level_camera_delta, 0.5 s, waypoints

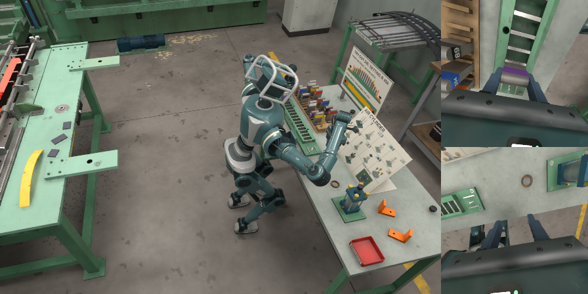R 561 1137 1045, -1 100 0, 22 0 -98, 54. L 450 1291 1692, 0 100 1, -98 0 -21, 50. Base. Camera 2229, -1 73 68, 100 1 0

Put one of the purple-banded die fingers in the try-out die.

R500500500 L500521500500500500490 B500500500
